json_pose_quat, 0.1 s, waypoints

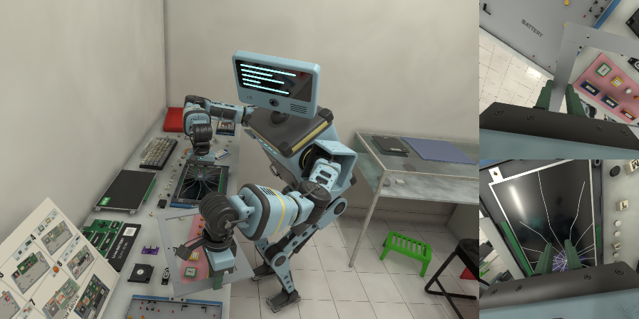R 474 -48 45, 0 0 -100, 88 -47 0, 23. L 636 508 113, -1 1 -100, -9 -100 -1, 26. Base. Camera 862 983 742, -42 -77 -48, -89 44 9
{"right": {"position": [0.474, -0.048, 0.045], "rotation": [0.001, 0.857, 0.516, 0.001], "gripper": 0.023}, "left": {"position": [0.636, 0.508, 0.113], "rotation": [0.004, -0.999, 0.044, 0.006], "gripper": 0.026}, "base": [0.000, 0.000, 0.000]}

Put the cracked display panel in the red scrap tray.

{"right": {"position": [0.409, -0.026, 0.045], "rotation": [0.002, 0.857, 0.514, -0.001]}, "left": {"rotation": [0.003, -0.999, 0.044, 0.005], "gripper": 0.000}, "base": [0.000, 0.000, 0.001]}
